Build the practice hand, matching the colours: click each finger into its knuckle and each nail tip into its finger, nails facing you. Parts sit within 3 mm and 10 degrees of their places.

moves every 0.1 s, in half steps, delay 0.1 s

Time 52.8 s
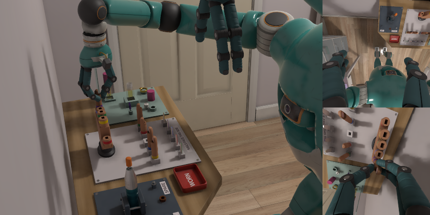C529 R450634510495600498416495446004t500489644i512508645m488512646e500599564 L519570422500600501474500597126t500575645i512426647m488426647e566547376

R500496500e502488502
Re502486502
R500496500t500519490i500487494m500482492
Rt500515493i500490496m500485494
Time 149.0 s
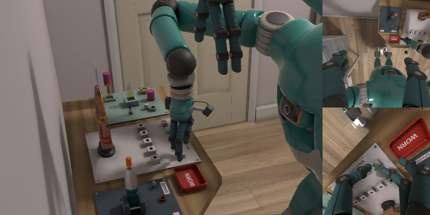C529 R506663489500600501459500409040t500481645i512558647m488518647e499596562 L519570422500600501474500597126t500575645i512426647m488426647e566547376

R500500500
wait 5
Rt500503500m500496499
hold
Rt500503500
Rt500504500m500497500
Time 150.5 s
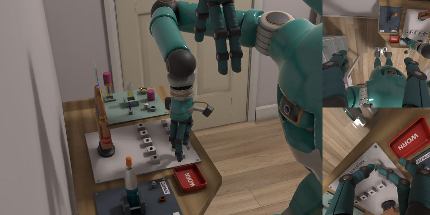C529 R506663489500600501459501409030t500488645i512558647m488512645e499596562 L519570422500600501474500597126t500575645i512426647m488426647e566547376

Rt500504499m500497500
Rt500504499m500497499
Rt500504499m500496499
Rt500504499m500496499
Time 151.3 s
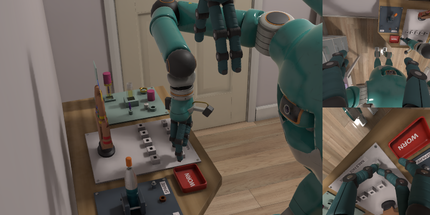C529 R506663489500600501459501409019t500496643i512558647m488507645e499596562 L519570422500600501474500597126t500575645i512426647m488426647e566547376

Rm500496498
hold
hold
R498486500
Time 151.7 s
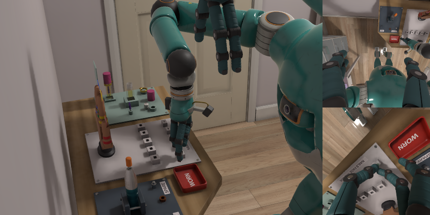C529 R506663489500600501459501409018t500497643i512558647m488507645e499596562 L519570422500600501474500597126t500575645i512426647m488426647e566547376

R494470501
R476452504498498502500e509468511
R457438508
R441428511498498502500
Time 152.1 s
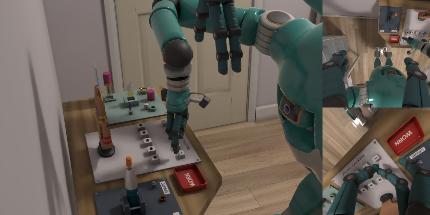C529 R503655490499600501460500408018t500497643i512558647m488508645e500592563 L519570422500600501474499597126t500575645i512426647m488426647e566547376

R433428514498498504500
R429426514499498506500
R429426514498496504500
R429426512498496504500
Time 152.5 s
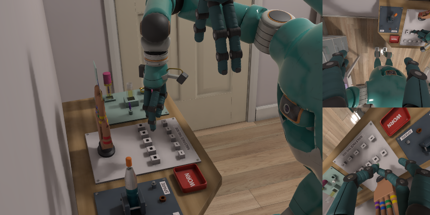C529 R488639493496600499462498408018t500497643i512558647m488508645e503586566 L519570422500600501474500597126t500575645i512426647m488426647e566547376

R429428512500498504500
R429426512501498506500
R429428514499498506500e503472484
R431432514498498504500
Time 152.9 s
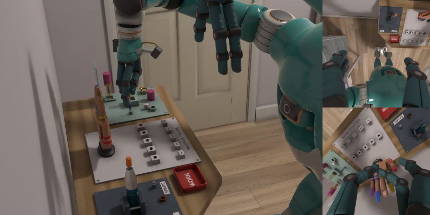C529 R472623496493600498464496407018t500497643i512558647m488508645e503582565 L519570422500600501474500597126t500575645i512426647m488426647e566547376

R437438512500498504500
R449452509500498504500
R463472507500498504500
R478500504
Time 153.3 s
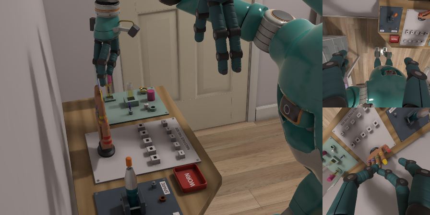C529 R460611499492600497465494406018t500497643i512558647m488508645e503577560 L519570422500600501474500597126t500575645i512426647m488426647e566547376

R490520503
R498524500
R500518500
R500512500
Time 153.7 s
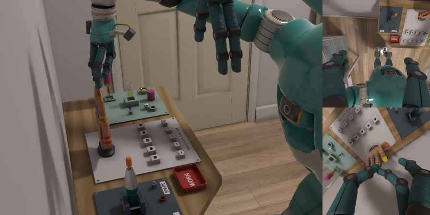C529 R458614499491600497466494406018t500497643i512558647m488508645e502579560 L519570422500600501474500597126t500575645i512426647m488426647e566547376

hold
R500502500
hold
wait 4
R494502501496506500500
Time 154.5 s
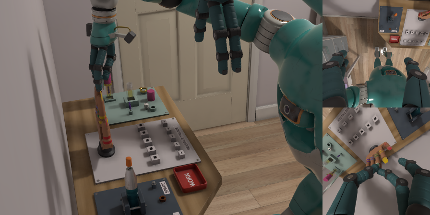C529 R458615499490600497466494406018t500497643i512558647m488508645e502579560 L519570422500600501474500597126t500575645i512426647m488426647e566547376

R490502501494510501500
R488502499
R490502497
R494504497
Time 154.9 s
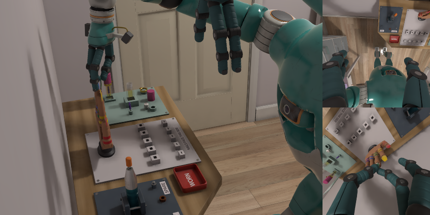C529 R456615499490599495461492408018t500497643i512558647m488508645e502580560 L519570422500600501474500597126t500575645i512426647m488426647e566547376

R498506498
R498508500
R500506500
R500504500
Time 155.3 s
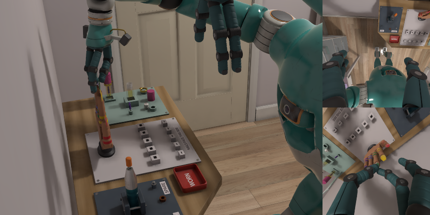C529 R455616499490599495462492408018t500497643i512558647m488507645e502580560 L519570422500600501474500597126t500575645i512426647m488426647e566547376

hold
hold
R498506498t500501498m500491497
R498508496t500501497m500486495
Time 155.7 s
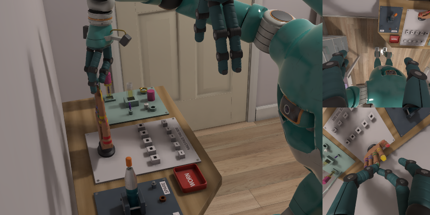C529 R455617499490599495462492408018t500497643i512558647m488508644e502580560 L519570422500600501474500597126t500575645i512426647m488426647e566547376

R498510498m500482493
R500514500m500482492
R500518500t500505499m500482492
R498520500t500507499m500484492
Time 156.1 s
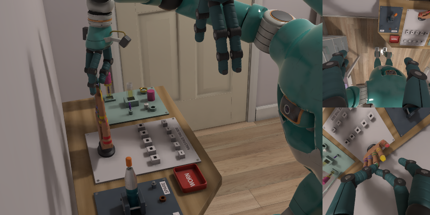C529 R455617498490599495462491408019t500494642i512558647m488502643e502581560 L519570422500600501474500597126t500575645i512426647m488426647e566547376

R498516500
R498512500
R498504500
R500500500m500503499
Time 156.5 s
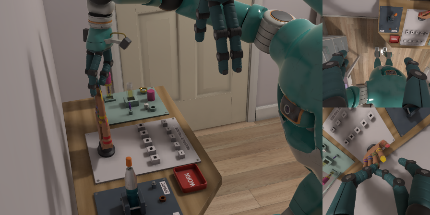C529 R455618498490599495462491408018t500494643i512558647m488501644e502581560 L519570422500600501474500597126t500575645i512426647m488426647e566547376

Rm500505498
Rm500506498
Rm500501496
Rm500495496
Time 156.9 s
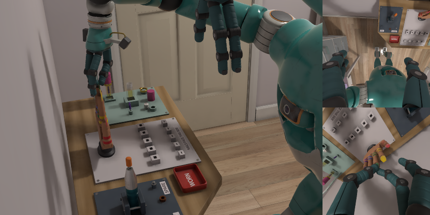C529 R455618498490599495462492408018t500498642i512558647m488507643e502581560 L519570422500600501474500597126t500575645i512426647m488426647e566547376

Rt500491503m500507498
Rt500477503m500512498
Rm500511498
Rt500479502m500511502
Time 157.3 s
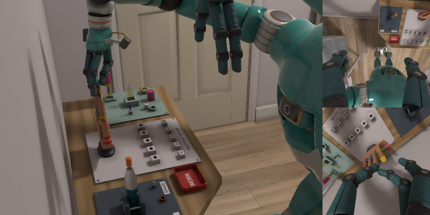C529 R455618498490599495462492408027t500491644i512558647m488513641e502581560 L519570422500600501474500597126t500575645i512426647m488426647e566547376

Rt500496501m500503505
Rt500503500m500498504
Rt500507500m500497504
Rm500497502
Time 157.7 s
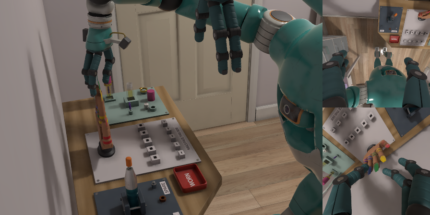C529 R455618498490599495462492408046t500476646i512558647m488521644e502581560 L519570422500600501474500597126t500575645i512426647m488426647e566547376

Rt500503500
hold
hold
R500482500t500486500i500474500m500514501
R500466500t500477500i500483500m500523501e505478493
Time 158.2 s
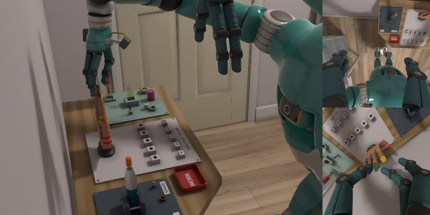C529 R455618498490599495462492408040t500481646i512558647m488518646e502581560 L519570422500600501474500597126t500575645i512426647m488426647e566547376

R504458500t500471499i500495499m500529500
R510458503502496500500t500476499i500511499m500525499
R527466506504484500500m500516499
R543476510504472498500
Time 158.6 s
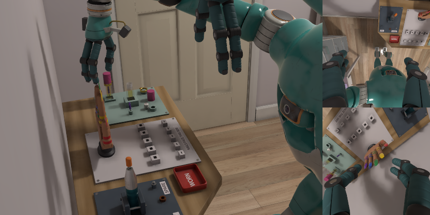C529 R456610498490599495463492408075t500453646i512546647m488545647e503577558 L519570422500600501474500597126t500575645i512426647m488426647e566547376

R551482513504468498500
R553486513504468498500
R553490511506468495500
R553490511506470495500e516484521
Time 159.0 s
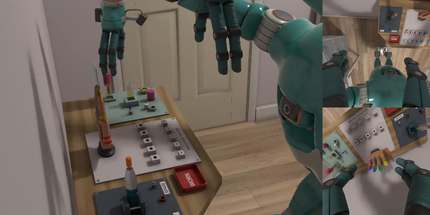C529 R467606501492600497484495401089t500446645i512553646m488553647e505576563 L519570422500600501474500597126t500575645i512426647m488426647e566547376

R553490513506468495500e520478522
R553492513503468494500e516488521
R551494511503470494500e512494517
R547492510503472494500
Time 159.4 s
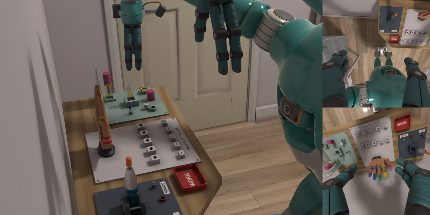C529 R478604503496600499508499400089t500446645i512553646m488553647e509573568 L519570422500600501474499597126t500575645i512426647m488426647e566547376

R537494509502480496500
R523498506502490498500
R510500503502496498500
R504502500
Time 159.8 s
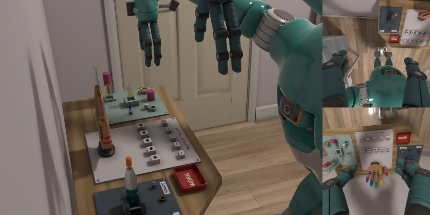C529 R487603505498600500524501403089t500446645i512553646m488553647e510572570 L519570422500600501474500597126t500575645i512426647m488426647e566547376

hold
hold
hold
Rt500521500i500505500m500482500
Rt500529501m500478501
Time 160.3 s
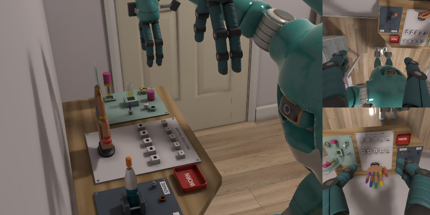C529 R487603505499600501524501403089t500446645i512553646m488553647e510572570 L519570422500600501474500597126t500575645i512426647m488426647e566547376

Rt500528500i500504500m500479501
Rt500519499m500481500
Rt500510499m500484499
Rm500488499
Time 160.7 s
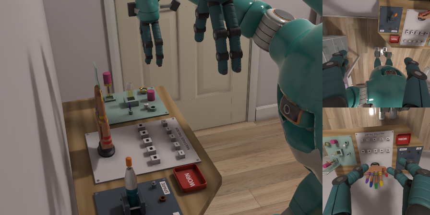C529 R487603505499600501524501403050t500476646i512557646m488530648e510572570 L519570422500600501474500597126t500575645i512426647m488426647e566547376

hold
hold
hold
R500490500
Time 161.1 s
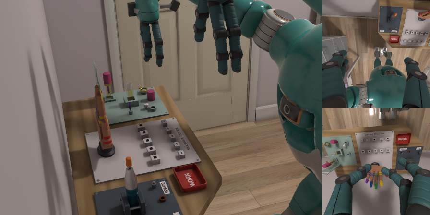C529 R487603505499600501524501403040t500480645i512557646m488518647e510572570 L519570422500600501474500597126t500575645i512426647m488426647e566547376

R496480500e506484495
R482484496500508500500e505478490
R465494491500516500500e498486482
R451508488500524500500
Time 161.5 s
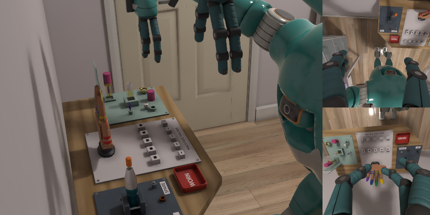C529 R486600505499600500522501402040t500481645i512557646m488518647e511569569 L519570422500600501474500597126t500575645i512426647m488426647e566547376

R441518487500530500500
R436522486500534502500
R436526486500536502500
R438528485500534502500
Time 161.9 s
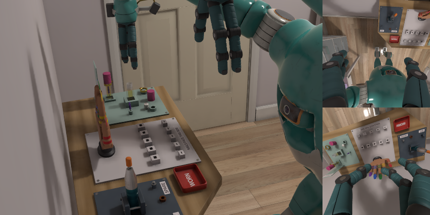C529 R473603502500600501500501400040t500481645i512557646m488518647e507570563 L519570422500600501474500597126t500575645i512426647m488426647e566547376

R438528485500534500500
R443528487498532500500e487506469
R449528489498528502500
R467524493500518502500
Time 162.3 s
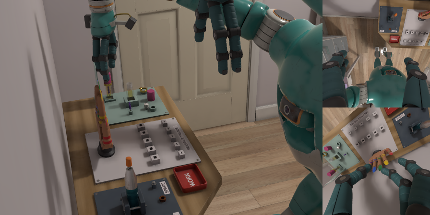C529 R460609499500600500474500403040t500481645i512557646m488518647e503573555 L519570422500600501474500597126t500575645i512426647m488426647e566547376

R484524497500508502500
R494520499
R500516500500500500500
R500510500
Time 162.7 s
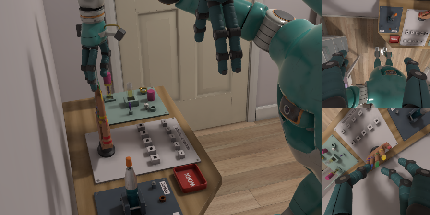C529 R455614498499600500466500406040t500481645i512557646m488518647e502575553 L519570422500600501474500597126t500575645i512426647m488426647e566547376

R500504500
hold
hold
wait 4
R500496500
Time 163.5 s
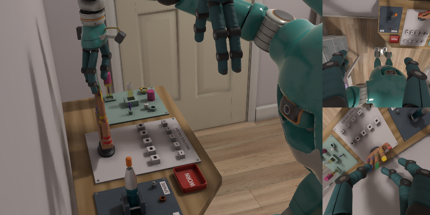C529 R455616498500600500466500406040t500481645i512557646m488518647e502575553 L519570422500600501474500597126t500575645i512426647m488426647e566547376

R500492498
hold
hold
hold
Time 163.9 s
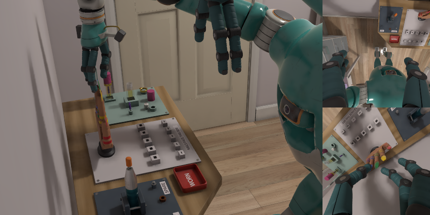C529 R455615498500600500466500406040t500481645i512557646m488518647e502575553 L519570422500600501474500597126t500575645i512426647m488426647e566547376

Rt500517496m500484496
hold
Rt500515497m500487497
Rt500506499
hold
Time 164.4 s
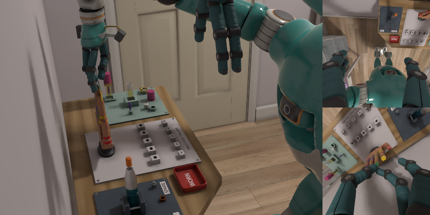C529 R455615498500600500466500406018t500495642i512557646m488505644e502575553 L519570422500600501474500597126t500575645i512426647m488426647e566547376

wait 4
R500502500
R500504500
R500508500
R500510500
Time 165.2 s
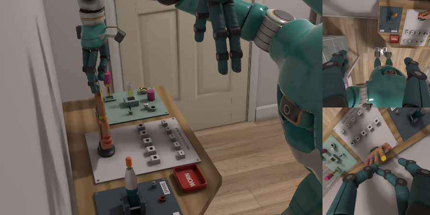C529 R455615498500600500466500406018t500496643i512557646m488505644e502575553 L519570422500600501474500597126t500575645i512426647m488426647e566547376

R500510500
R500510500m500497499
R500512500t500502499m500497499
R500514500t500503498m500496498
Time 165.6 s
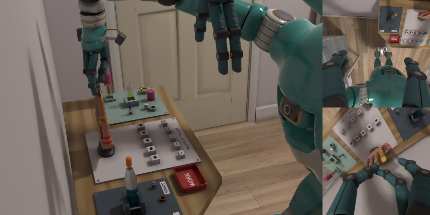C529 R455617498499600500466500406016t500497642i512557646m488504643e501576553 L519570422500600501474500597126t500575645i512426647m488426647e566547376

R500514502m500495498
Rt500502499m500494498
R498504502t500502501m500493499
R498496500t500501502
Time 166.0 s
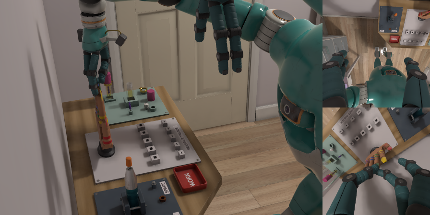C529 R455617498499600500466500406016t500498641i512557646m488504643e501576554 L519570422500600501474500597126t500575645i512426647m488426647e566547376

R498492500
R500490502t500501498m500500498
R500492502t500502496m500500497
R500496500m500501497
